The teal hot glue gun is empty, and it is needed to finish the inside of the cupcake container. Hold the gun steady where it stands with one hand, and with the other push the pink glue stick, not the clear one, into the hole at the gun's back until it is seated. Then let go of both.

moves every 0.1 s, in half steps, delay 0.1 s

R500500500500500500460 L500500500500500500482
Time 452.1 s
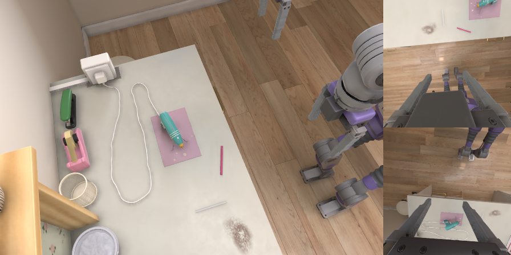C562 R548644398500600500529500404080e651590402 L567644316500600500471500596080e669592318

R497508493500496500460
R492520484500490500460
R484536472500484500464
R479550460500478500500
R475560451500472500500
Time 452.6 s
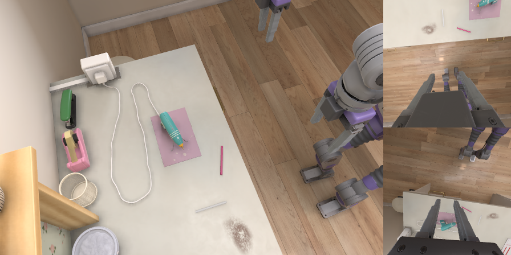C562 R545650393500600500538500407027e649590402 L567644316500600500471500596062e669592318

R470566444500468500500
R467568439500468500500
R467570439500466500500
R467570439500466500500
R468568437498466500500
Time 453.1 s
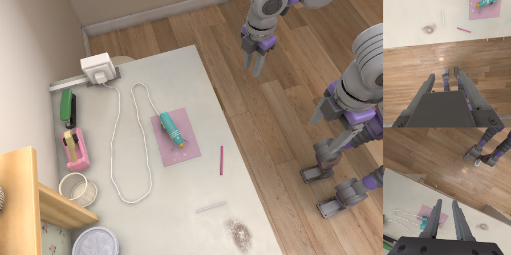C562 R537669377500600501564500424026e639594398 L567644316500600500471500596062e669592318

R468568437498466500500
R467568439500468502500
R467570439500468502500
R467570439500466500500
R469572441500466500500
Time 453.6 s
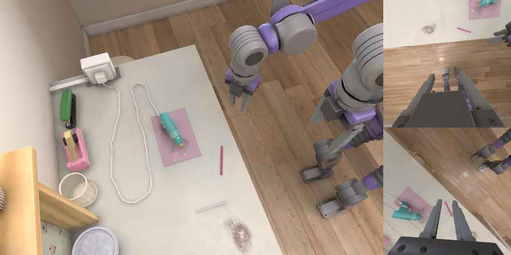C562 R528688360500600500585500448026e626602392 L567644316500600500471500596062e669592318

R470574444500466500500
R472576446500466500500
R473578448500468500500
R479576460498470501500
R484568472498474501500
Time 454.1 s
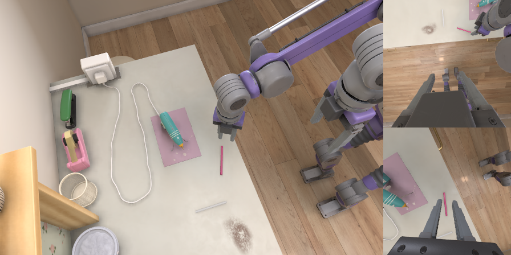C562 R520707346500600501597500475026e612616383 L567644316500600500471500596062e669592318

R490552481500480500500
R496538491500486500500
R499524498500492500500
R498512500500496500500
R500506500
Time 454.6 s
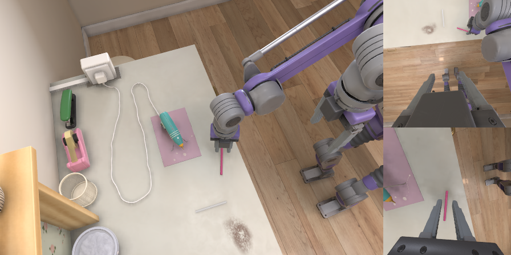C562 R518721341500600500600500492026e607623380 L567644316500600500471500596062e669592318

hold
hold
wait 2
R498508500
R498516500
R498522501
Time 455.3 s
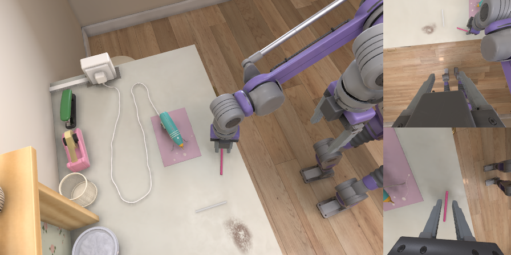C562 R518722341500600500600500493026e607624379 L567644316500600500471500596062e669592318

R498524501
R498518500
R498512500
R500506500
R500502500
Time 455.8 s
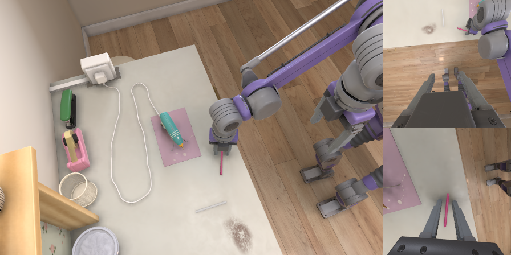C562 R517727341500600500600500493026e605627379 L567644316500600500471500596062e669592318

R500500500500500500474
hold
hold
hold
hold
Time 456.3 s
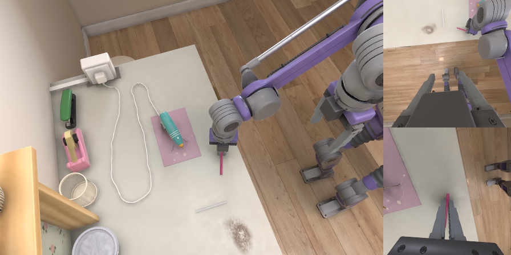C562 R517727341500600500600500493006e605627379 L567644316500600500471500596062e669592318

hold
R500482502501496504500 L488508505501506502500
R497460503500492508500 L475518511504512507500
R493438511499486512500 L461528516506516510500
R491422520500482516500 L450536521507522514500
R483416537501480521500 L440544527508526516500
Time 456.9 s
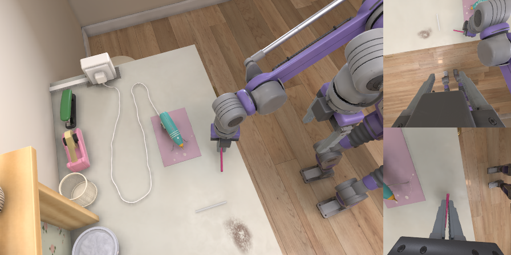C562 R516719342494600500600506499006e609621381 L561648318496600503478496598062e667593318

R475414554503478521500 L436548528508528518500
R465422568503476521500 L431548529508530520500
R457436578503476523500 L431548529507530522500
R446450582505478524500 L431548529507530522500
R438462582507478522500 L434546528505530522500
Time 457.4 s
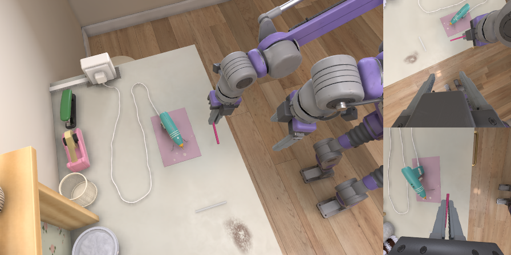C562 R509698358475597499595525520006e619607389 L544661326480597513507488599062e660596318

R426476577507478522500 L432546527503528523500
R419484573509478523500 L432548527503528523500
R410494567509480523500 L434548528503528523500
R404502558509480525500 L434546528502526525500
R399510546511480525500 L432546527500526527500
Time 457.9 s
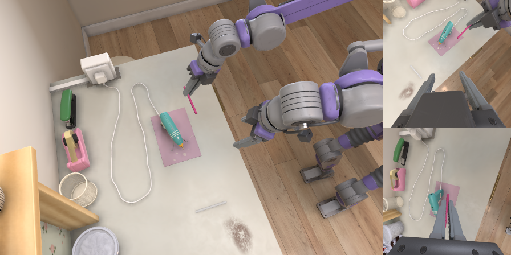C562 R490691377457590498583540540006e615610396 L527673333467591523534489593062e650602318

R397514537511480523500 L434546528498526526500
R408514525512484519500 L434546528498526526500
R423514515510486517500 L433546529498524526500
R443512507507490514500 L434546528497524528500
R462508503504494509500 L436544528497524528500
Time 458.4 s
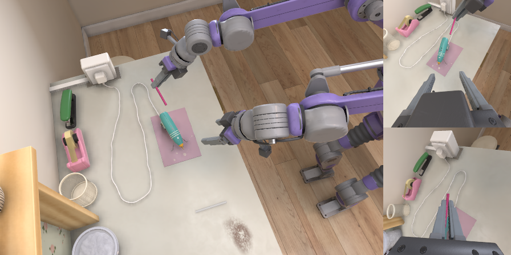C562 R464694388441581498565549558006e602625398 L508686341452582533558501581062e638612319

R479504501503496505500 L435544530496522528500
R490502500 L437546530495520530500
R496500501500500502500 L446540526496518526500
L456532522495514521500
L469524517496510516500
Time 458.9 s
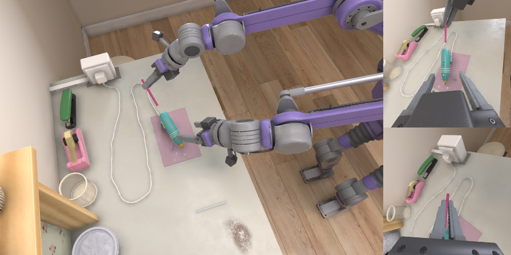C562 R456695389436577497559552562006e598630399 L489699349440567542572523566062e626626320

L479516511497506512500
L488510505499504506500
L495504503500502502500
L498500501
hold
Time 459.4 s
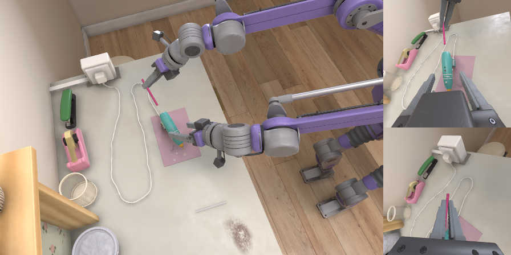C562 R456695389436577497559552562006e599630399 L484704352436563545573531561062e622633321

L500500500
hold
R500502498 L498502500
R503502497 L493508504
R504504493 L485516511
R506506491 L477522517
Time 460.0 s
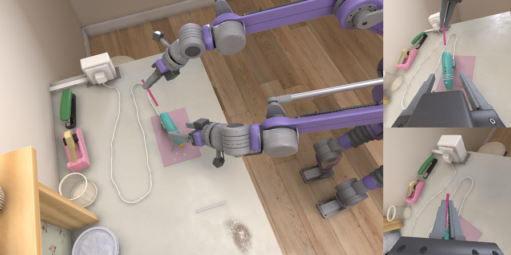C562 R456696389436577497559552562006e599630399 L483704352436563544573531561062e622634322

R507506489 L473526518
R507504487 L475526519
R509504488 L477524517
R506504491 L483518512
R504504493 L490512508
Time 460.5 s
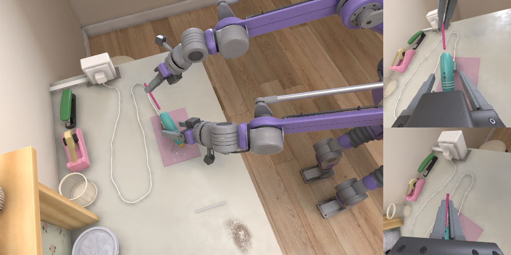C562 R458697386436576497559552562006e600628397 L476711358436563544573531561062e617646324

hold
hold
hold
L498500500500500500460
L498500500500500500460
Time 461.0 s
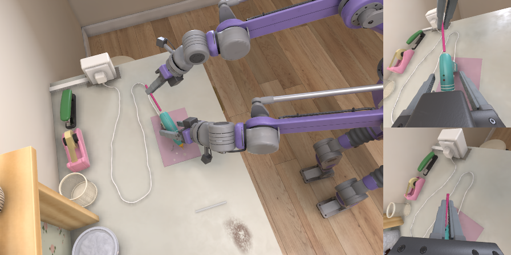C562 R459697385436577497559552562006e600628397 L475712359436563544573531561062e616649325

L500500500500500500460
L502500500500500502460
L500500500500500500468
hold
hold
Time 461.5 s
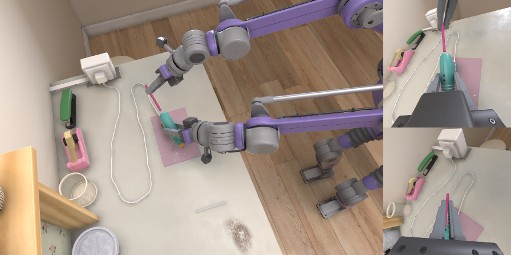C562 R459697385436577497559552562006e600628397 L475712359436563544573531561032e616649325

hold
R502500499
R503502497
R503504497
R503504497500502500500
R503502497
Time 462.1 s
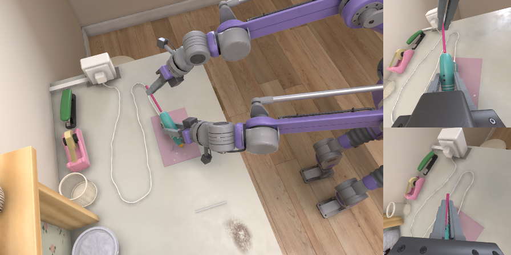C562 R459698384436577497559552562006e600627397 L475712359436563544573531561032e616649325

R503502497
R503502497
R503502495
R503502495
R503502497
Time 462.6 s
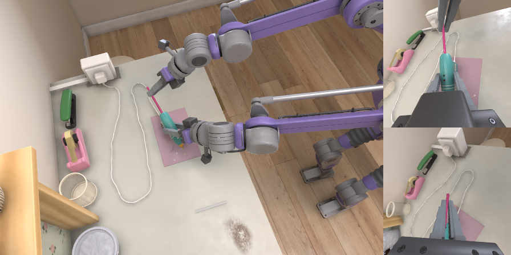C562 R460698383436576498559552562006e601627396 L475712359436563544573531561032e616649325

R503502497
R503502495
R504502493
R504502493
R504504493
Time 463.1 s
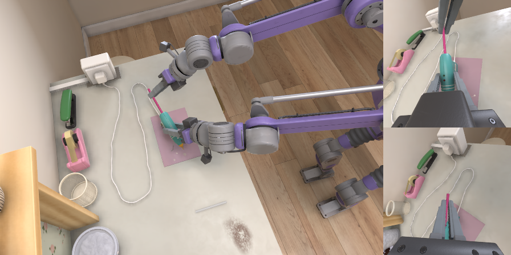C562 R461699382436576498559552561006e601626396 L475712359436563544573531561032e616649325

R506504491
R506504491
R504504491
R504506493
R506506493
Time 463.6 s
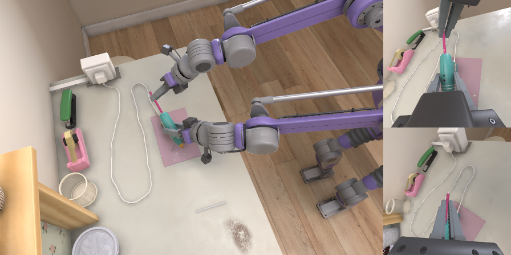C562 R462700379436576498559552561006e602625395 L475712359436563544573531561032e616649325

R506504491
R504504491
R504504491
R506504491
R506504491
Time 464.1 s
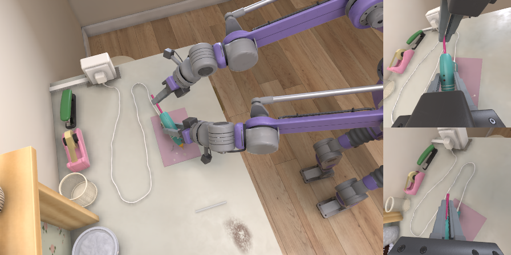C562 R464701377436576498559552562006e602625394 L475712359436563544573531561032e616649325

R506504491
R506504491
R504504491
R504504491
R506504493
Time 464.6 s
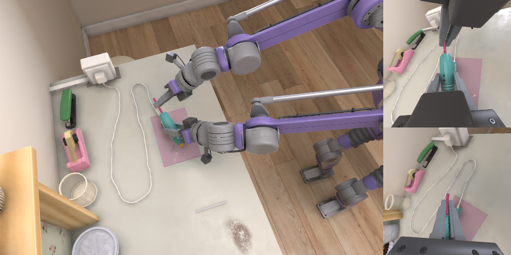C562 R465703375436576498559552562006e603624393 L475712359436563544573531561032e616649325

R506504493
R504504491
R504504491
R507506487
R500500500 L500500500
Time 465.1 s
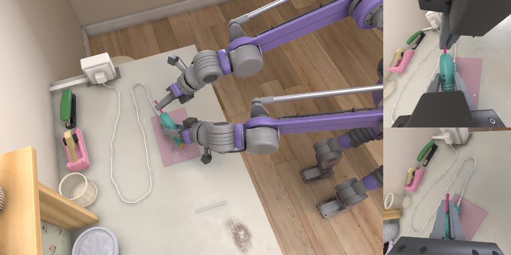C562 R466703373435576498560552561006e604623392 L475712358436563544573531561032e616649325

hold
hold
hold
hold
hold
R498500500498500500531 L500500500500500500530
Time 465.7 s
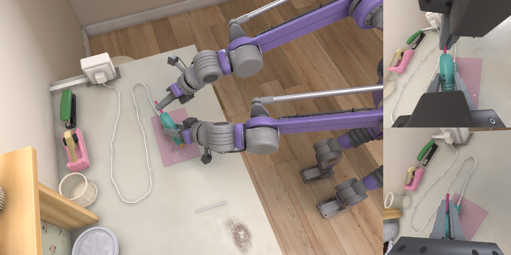C562 R466703373436576498559552562006e604623392 L475712358436563544573531561032e616649325

hold
L500500500
hold
hold
hold
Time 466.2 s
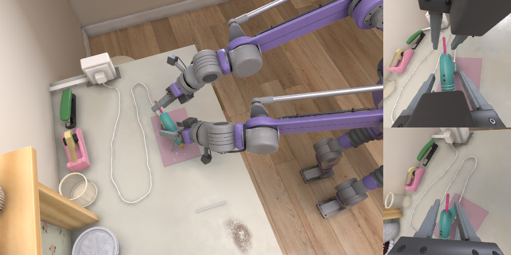C562 R466703373436577497559552561036e603624392 L475712358436563544573531561062e616649325

R502498500 L502498499
R510488502 L510492494
R518478502 L517482488
R526466504 L527472480
R529456507 L537466476
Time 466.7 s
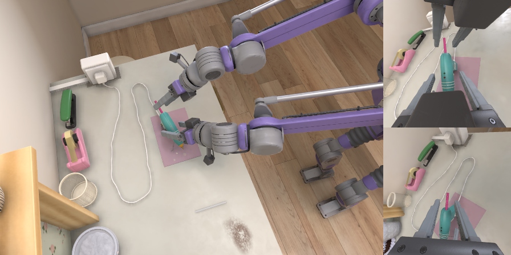C562 R469700373436577497559552561037e605621393 L478710356436563544573531561062e617645324

R532448514 L544458471
R533444518 L544454469
R528446521 L542458471
R520452519 L537464474
R513464515 L527474480
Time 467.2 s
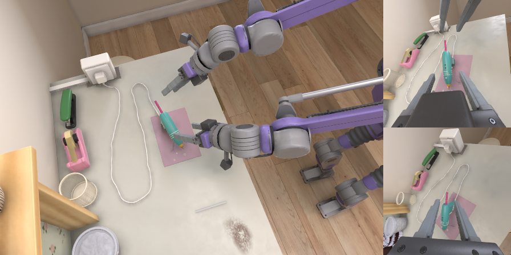C562 R477686378436577497559552561037e615610395 L489698349436563544573531561062e626626320

R510478511 L517484488
R505490505 L507492496
hold
hold
hold
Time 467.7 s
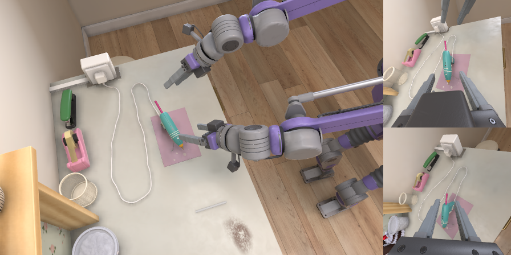C562 R479681380436577497559552561037e618607396 L492695346436563544573531561062e630621319

L500500500
hold
hold
hold
hold
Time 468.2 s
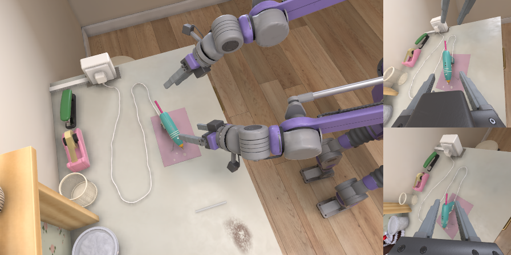C562 R479681380436577497559552561037e618607396 L492695346436563545573531561062e630621319

hold
hold
hold
hold
hold
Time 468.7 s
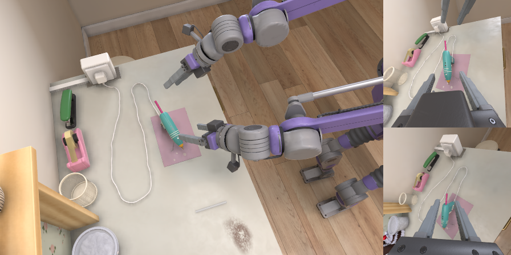C562 R479681380436577497559552561037e618607396 L492695346436563545573531561062e630621319

done
